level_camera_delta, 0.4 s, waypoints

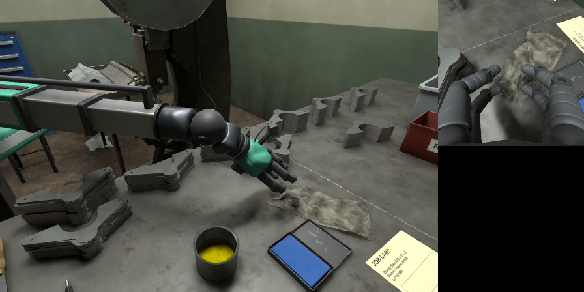R 159 386 490, 74 65 16, 20 1 -98, 32, tips 18 -24 147, 18 24 147, -18 24 146, -18 -24 147. Camera 1220, 0 52 86, 100 1 0

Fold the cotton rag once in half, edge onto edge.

R500506500500500500501t500500500i500499500m500500501r500500500
